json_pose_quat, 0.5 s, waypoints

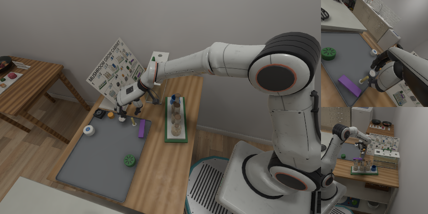R 726 68 134, 8 7 -99, 73 67 10, 39, tips 21 36 176, 34 97 178, 9 97 178, -14 57 94, -30 55 85. Base. Camera 341 312 791, 34 -46 -82, -83 -55 -4
{"arm": {"position": [0.726, 0.068, 0.134], "rotation": [0.020, 0.403, 0.914, 0.048], "gripper": 0.039, "thumb": [0.021, 0.036, 0.176], "index": [0.034, 0.097, 0.178], "middle": [0.009, 0.097, 0.178], "ring": [-0.014, 0.057, 0.094], "little": [-0.030, 0.055, 0.085]}, "base": [0.000, 0.000, 0.000]}

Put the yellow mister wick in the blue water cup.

{"arm": {"position": [0.725, 0.068, 0.087], "rotation": [0.019, 0.399, 0.915, 0.048], "gripper": 0.023, "thumb": [0.022, 0.044, 0.175], "index": [0.033, 0.091, 0.177], "middle": [0.009, 0.091, 0.177], "ring": [-0.014, 0.057, 0.092], "little": [-0.030, 0.056, 0.083]}}
